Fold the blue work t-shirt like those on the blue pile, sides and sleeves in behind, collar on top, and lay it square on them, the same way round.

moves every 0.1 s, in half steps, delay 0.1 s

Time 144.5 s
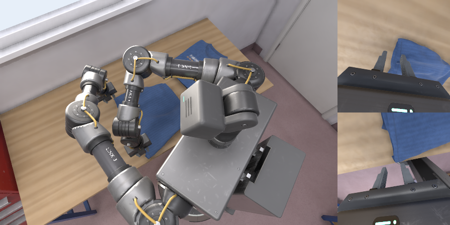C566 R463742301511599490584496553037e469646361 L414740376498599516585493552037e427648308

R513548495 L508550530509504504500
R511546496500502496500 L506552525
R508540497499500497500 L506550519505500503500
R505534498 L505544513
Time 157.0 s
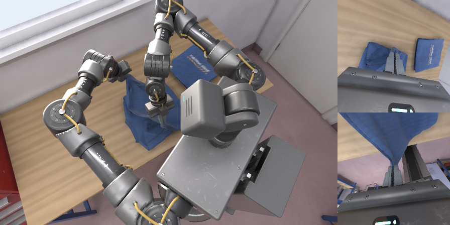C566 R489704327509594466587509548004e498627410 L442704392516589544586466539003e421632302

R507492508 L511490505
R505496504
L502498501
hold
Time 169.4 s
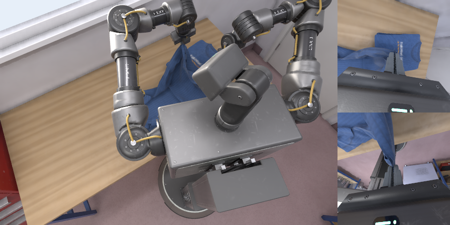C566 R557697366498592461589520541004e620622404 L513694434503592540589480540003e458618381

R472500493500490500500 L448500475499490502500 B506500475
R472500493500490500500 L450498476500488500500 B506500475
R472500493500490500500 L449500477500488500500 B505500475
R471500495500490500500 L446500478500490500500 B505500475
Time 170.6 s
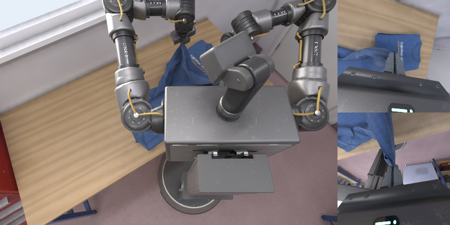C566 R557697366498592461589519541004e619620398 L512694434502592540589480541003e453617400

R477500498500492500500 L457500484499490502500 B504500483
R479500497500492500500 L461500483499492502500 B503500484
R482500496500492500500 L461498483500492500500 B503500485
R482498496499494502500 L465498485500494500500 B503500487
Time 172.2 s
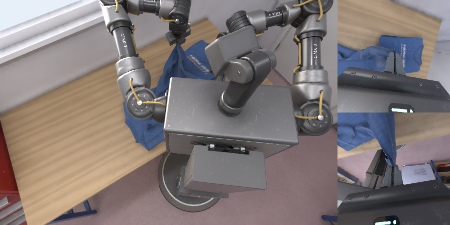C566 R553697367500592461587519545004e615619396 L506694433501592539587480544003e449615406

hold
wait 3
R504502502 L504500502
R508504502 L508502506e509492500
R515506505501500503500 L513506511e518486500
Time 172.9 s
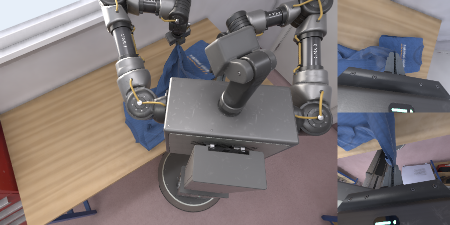C566 R554697367500592461587519544004e616619396 L506694433501592539587480544003e449615406

R521508508 L516508517501500503500e526484501
R527510509502502505500 L523510522e534484503
R532514511 L529512527501500503500e543482503
R540518515502502505500 L533516532e552482503
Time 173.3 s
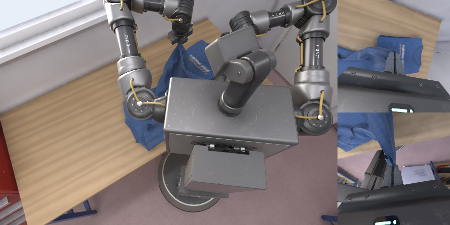C566 R558699368497592462587521544004e622621395 L510696437499592540588481544003e456612407

R543522516502500505500 L538520536501498503500e557488506
R548526516503500508500 L541522540501498503500e560502509
R551530518505502509500 L543526541500500504500
R551532518505502509500 L542530542500500504500
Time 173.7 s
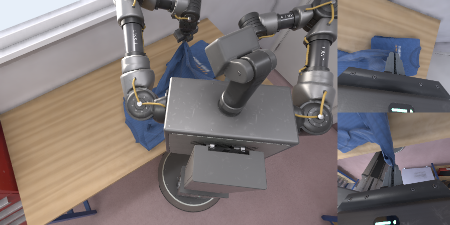C566 R566703372493593463587524544004e634625393 L517700444497592540588483545003e467612409

R549534519503502508500 L543532541
R547536518503502508500 L539532539503498504500
R547536518503502508500 L537534538503498504500
R545536517504502506500 L536534535503498504500
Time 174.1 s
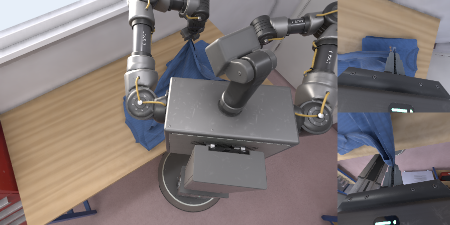C566 R576710375487593465586528543004e646631389 L525707452494592540588486546003e478618411

R543538516504502506500 L536534535503500504500
R542540514503502508500 L534536534
R541542516503500508500 L533538534504500502500
R540546515503500508500 L531542533
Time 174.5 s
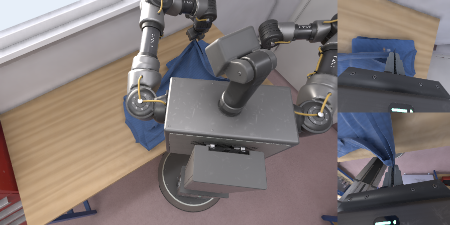C566 R585718378482593467585531543004e655637385 L532714459492591541588487546003e488625412

R540548515504500506500 L531542533504500502500
R538550514504502506500 L529546532
R539552512504502506500 L528546529504502500500
R537554511503502508500e535530475 L526548528
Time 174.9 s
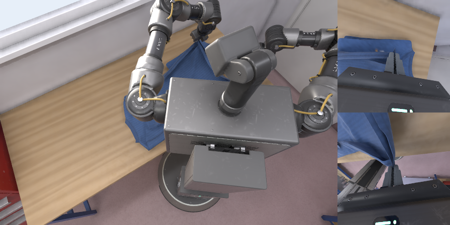C566 R592727381478593469583534543004e662645380 L538723466491590542588487546003e496634412

R534554512503500508500 L526546528504500500500
R532554511503500508500 L525548526504500500500e536558495
R529552510504500506500 L524546523e531562495
R526552510504502506500 L522548519504500500500
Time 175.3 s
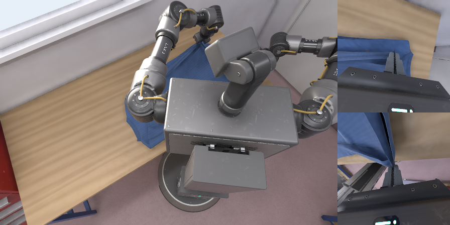C566 R599738383473592471582538544004e667650376 L543732471491589544588486545003e503644411

R524552510501500507500 L520548519
R522548509501500507500 L519544516504502500500e530552488
R518544509 L518540513e524550487
R514540507500502504500 L513536511e524544487
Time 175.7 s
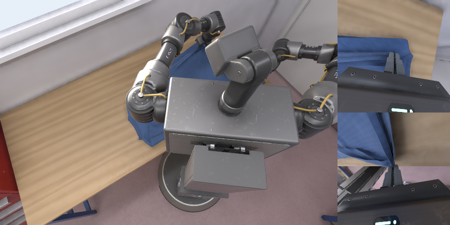C566 R603748385469591472580541544004e669656373 L547741474491588546588486544003e510655408

R511534505500502504500 L509530509503500499500e521536488
R507528503 L508524506e514530489
R508522502501500503500 L509518504e512526490
R505516503 L505514503
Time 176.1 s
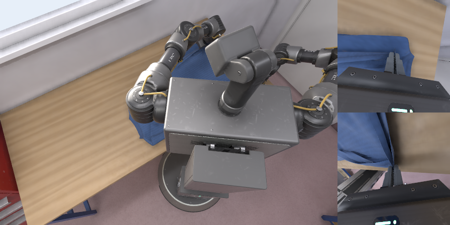C566 R605754386467590472579543543004e670660372 L549747476492588547589485544003e513661406

R504510502 L503512504502500501500
R500506500
hold
hold
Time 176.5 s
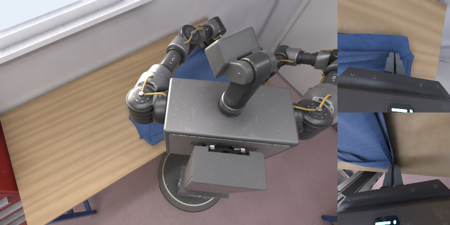C566 R606756386466590472579543543004e670661372 L549747476491587548589485544003e515663405

hold
hold
hold
R503502504
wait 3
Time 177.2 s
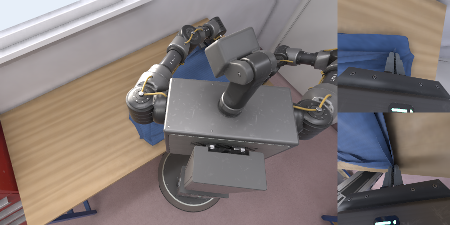C566 R606756387466590472579543543004e670661372 L550747476491587548589485544003e515663405

L502506501499498497500
L502504501500496496500
L503498499499494493500
L504492497500490491500
L504486497500486491500
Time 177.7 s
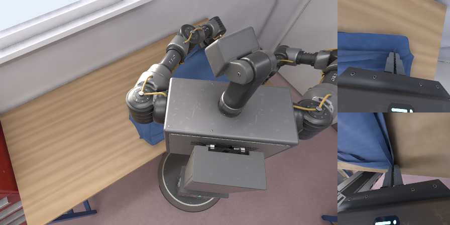C566 R606756387466590472579543543004e670661372 L550747476492588547587483547003e513662406

L503478495501482489500
L503472493500478487500
L504470491500476487500
L505470489499472484500
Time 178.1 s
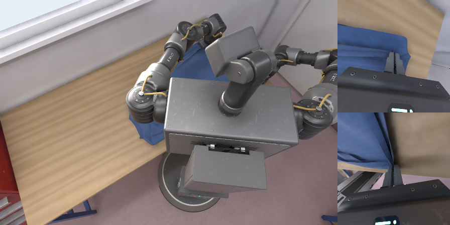C566 R606756387466590472579543543004e670661372 L551743474493588546579476557003e511659408

L506472487500470482500
L507476486498468481500
L508478484500466482500
L508482484500466482500
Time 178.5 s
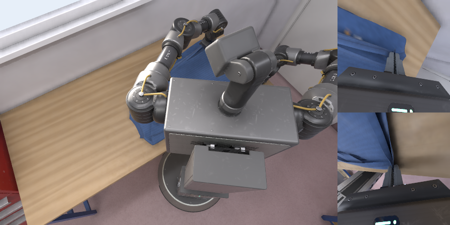C566 R606756387466590472579543543004e670661372 L552738472494589545565469570003e508657409

L508484484500464482500
L509486482499466484500
L510486478499464484500
L513488477501466485500
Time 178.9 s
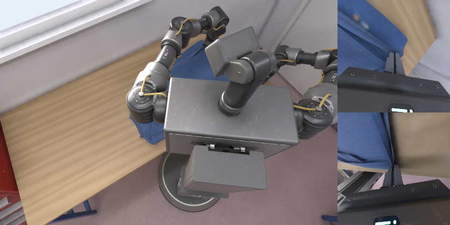C566 R606756387466590472579543543004e670661372 L553734469494590543540463584003e507656409

L513490477499464484500
L511490477499464484500
L511490477499464484500
L511492477501466485500
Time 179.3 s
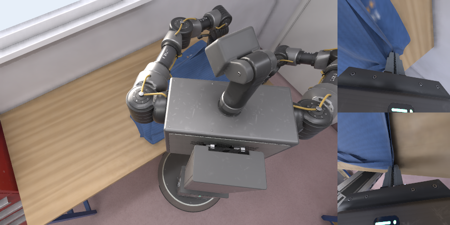C566 R606756387466590472579543543004e670661372 L555732465494591542518460590003e508656409

L514494476499466484500
L513494477499466484500
L513496477498466486500e511492496
L513498477500464487500e513486495
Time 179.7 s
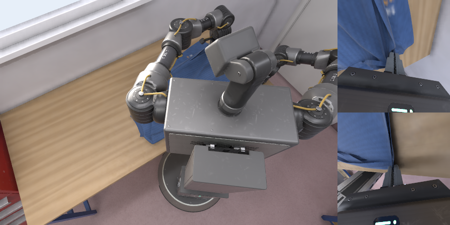C566 R606756387466590472579543543004e670661372 L558731460494592540489460591003e509657409

L514498476501464485500e512486497
L514500476501464485500e515492496
L514504476500464487500e516492494
L514506476500464487500e519490494
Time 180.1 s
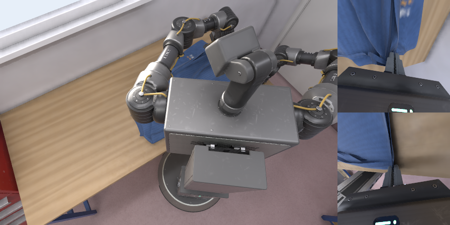C566 R606756387466590472579543543004e670661372 L561731455494592539464462585003e511654408

R500500500 L514506476500464487500e519492494
L517504475500464487500e517492493
L517508475500464487500e520496492
L516510477500464487500e520496492
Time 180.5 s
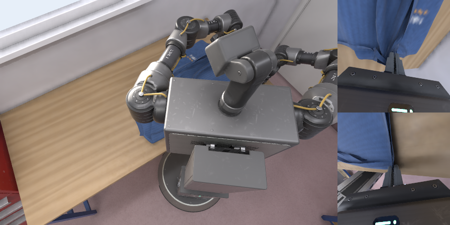C566 R606756387466590472579543543004e670661372 L564732450493593537441466573003e515653406

L516510477500464487500e515494492
L516512477500464487500e515496492
L515512478501464485500e516498494
L514514480500464487500
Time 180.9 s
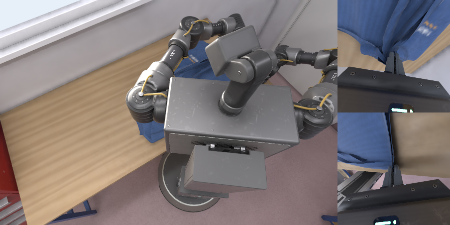C566 R606756387466590472579543543004e670661372 L567734446492593535422472556003e518652405

L515514483502464487500
L514520485501464489500
L514524485503466490500
L511526486503468490500
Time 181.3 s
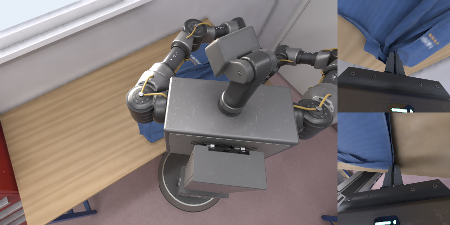C566 R606756387466590472579543543004e670661372 L570738443491594534409479536003e522656403

L511528487503470490500
L509526491502472492500
L509522491501478494500
L508518493501482494500
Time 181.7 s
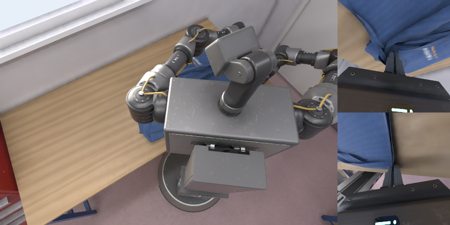C566 R606756387466590472579543543004e670661372 L572743440490594533403484517003e525660400

L507516495501486494500
L504514495500488496500
L504510497501492498500
L504508497
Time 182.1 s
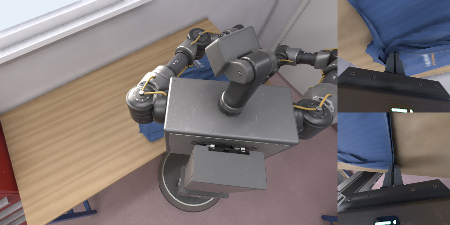C566 R606756387466590472579543543004e670661372 L572745439490594533401487507003e526662399

hold
hold
L501504498498502499500
L501500498498504499500
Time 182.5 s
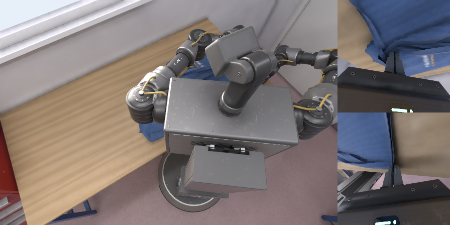C566 R606756387466590472579543543004e670661372 L572745439489594533401486506003e526662399

L498494499497508501500
L497488501496512503500
L494480504498518504500
L490474506497520505500
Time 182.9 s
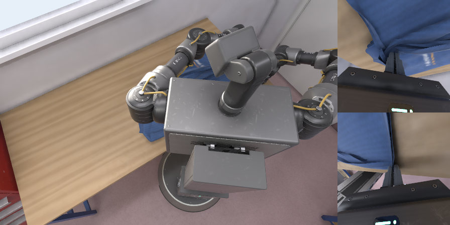C566 R606756387466590472579543543004e670661372 L572744439490594533402485512003e524660400

L486468506499524506500
L485466508498528508500
L485468508498532508500e481458517
L485472513497534510500e485450513
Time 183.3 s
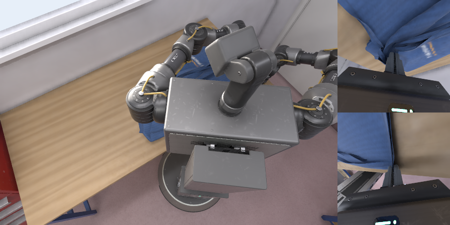C566 R606756387466590472579543543004e670661372 L570738441492594534406481529003e520655404

L482476514498534513500e491454509
L481480515498536513500
L481482515498536513500
L481484517497536514500
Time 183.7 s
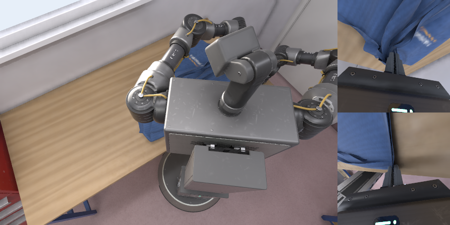C566 R606756387466590472579543543004e670661372 L567733443492593535417475550003e517648406

L480484519497536514500
L480484519500536513500
L479486521500536513500
L481490522500536513500
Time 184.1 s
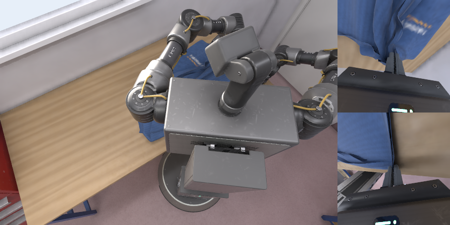C566 R606756387466590472579543543004e670661372 L563730447492593536435468569003e514644407

L480490523498536513500
L481492522498536513500
L483492521500536513500
L485494522500536513500
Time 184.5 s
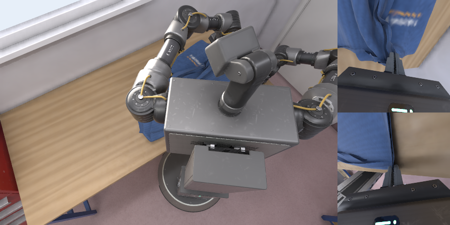C566 R606756387466590472579543543004e670661372 L559729451493593537453464581003e511642408

L486496524500536513500
L484498523499534515500
L487500523499534515500
L488502521499534515500
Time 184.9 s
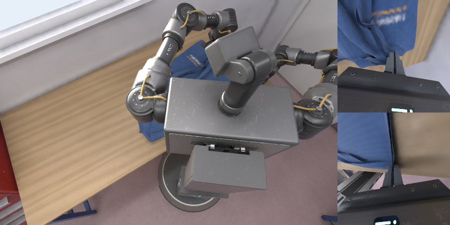C566 R606756387466590472579543543004e670661372 L556728456493592538481461590003e510640409

L489502523499536515500
L489502523500536513500
L487502523501536516500
L487504523501534516500e495506502
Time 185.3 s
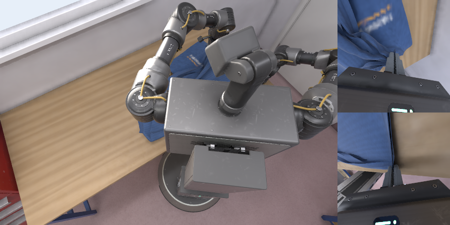C566 R606756387466590472579543543004e670661372 L554728460493592540507461592003e509639409

L489504523501534516500e495508502
L489506523499534515500e492510503
L489506523499536515500e492508503
L488508521499536515500e491514505
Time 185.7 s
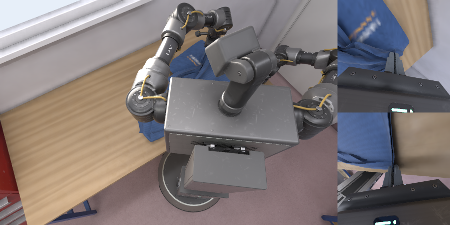C566 R606756387466590472579543543004e670661372 L552729464493591541529462588003e509640409

L490508522501536516500e489514504
L490508520502534514500
L490510522501534516500
L490510522499534515500e499514502
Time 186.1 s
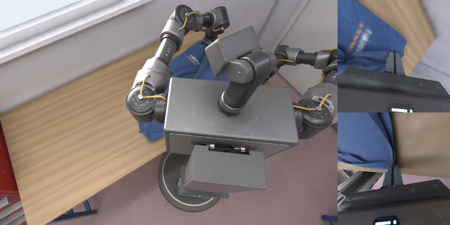C566 R606756387466590472579543543004e670661372 L549731469494590543555467577003e507643410

Re500500500 L493518519499534515500e499526502
L495526520501532516500e503536499
L498534519503532517500e512542497
L503534517501528516500e518540491
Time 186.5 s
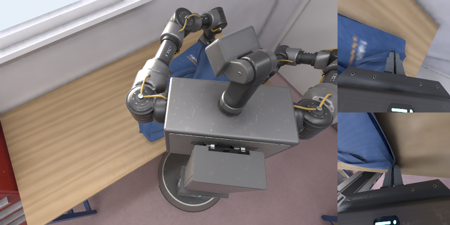C566 R606756387466590472579543543004e670661372 L548735473493589545574474562003e508649409

L502536514500524513500e518540491
L503534512501520512500e513544491
L501526512502516510500e515532492
L501522507501514507500
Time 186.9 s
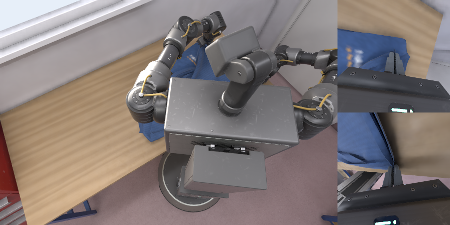C566 R606756387466590472579543543004e670661372 L549741476492589546585481550003e511657408

L502516505502510505500
L502510505501508503500
L501506503
hold
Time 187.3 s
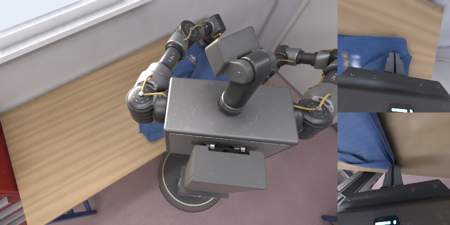C566 R606756387466590472579543543004e670661372 L549744477493588547588484544003e513658407

hold
hold
hold
R500496500 L500496500
R500488500 L502492501
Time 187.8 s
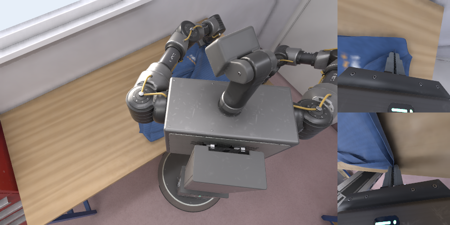C566 R606756387466590472579543543004e670661372 L549745477493588547588484544003e512659407

R503478499 L505484504502502496500
R504472500501500498500 L509480504504504495500
R506466501504498497500 L512474508505504494500
R507466503503498495500 L515474510506506492500
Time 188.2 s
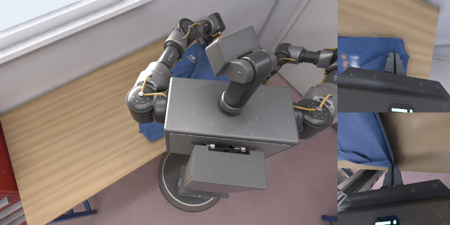C566 R607751387467590473579542544004e671658371 L551741478496587549589481542003e510656408

R512470503 L514478511506506492500
R513474506502500496500 L515482510506506492500
R513482504502500496500 L518486509506506492500
R515490505503500495500 L517490511506506492500
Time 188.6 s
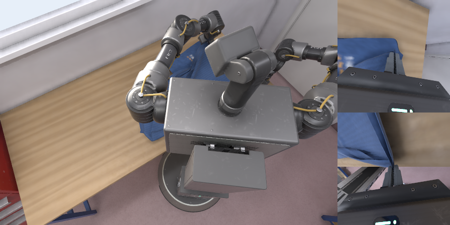C566 R609746388469592474580540545004e672655371 L553738479502586552589475538003e508654409

R516498508 L519498511507506490500
R517504511502500496500 L519504511507506490500
R521512512 L519510511506506492500
R523520513502498496500 L521512512506506492500
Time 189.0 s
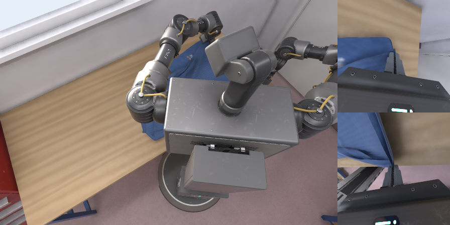C566 R613747390472593475581537545004e673653370 L557738482509583555589468533003e505654410

R526526515 L521518512507504490500
R525532517504500497500 L522522510509506491500
R523532518 L519524511506504492500
R522530515501500498500 L515522510505504494500
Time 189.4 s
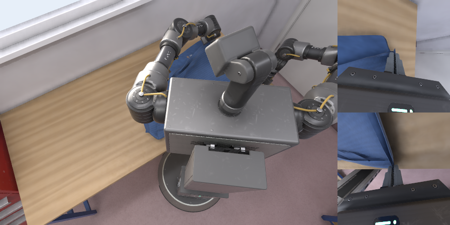C566 R617752392473593476582535546004e672655370 L561741484515580558588462529003e505658410

R516524512 L513518506
R510518507501500498500 L507512503504502497500
L505506503
R502502501
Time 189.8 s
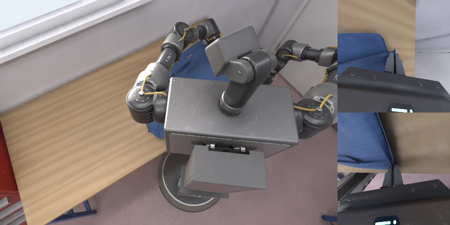C566 R620756395473594477582535546004e672657371 L563744485518578559587459527003e507662409

hold
hold
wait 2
R499500497
hold
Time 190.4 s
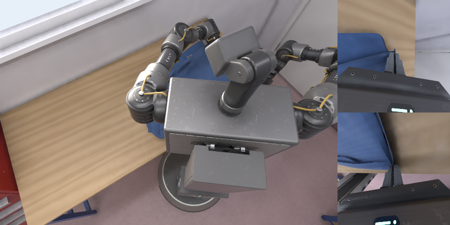C566 R620756395474594477582534546004e672658371 L563744485518578560587459527003e507662408

hold
hold
R500500500500500500514 L500500500500500500514
R500500500500500500504 L500500500500500500505
R500498500500500500508 L500500500500500500506
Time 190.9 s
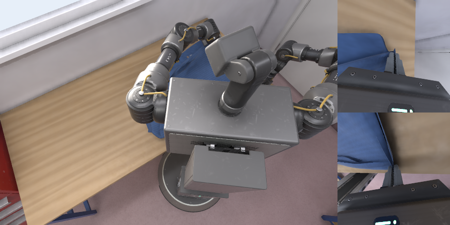C566 R620756394474594477582534546004e672658371 L563744485518578560587459527013e507662408

L500498500
R502496501500500500514 L501496498500502500515
R502496501 L503494499
R502494501500500500507 L502492501501500498506
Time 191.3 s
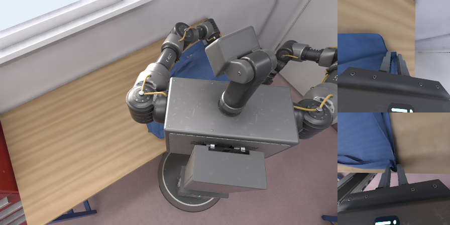C566 R620756395474594477582534546020e672657371 L563744485519578559587459526020e507662409

R502492501 L504490502
R504488502501500498503 L504488502500500500503
R505484504 L506484501
R505480504504500497503 L506478501
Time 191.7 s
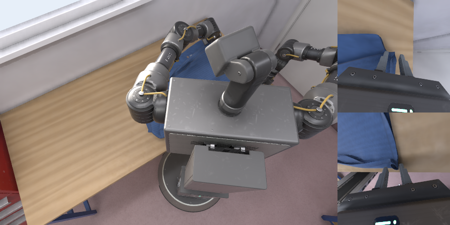C566 R621754395474594477582534546030e672656370 L564742485519578560587459526030e507660409

R507476503 L508474502
R507474503504498497503 L508470502500500500505
R506476505504498497500 L505468498498500499500
R503480504504500497500 L501466494496500500500
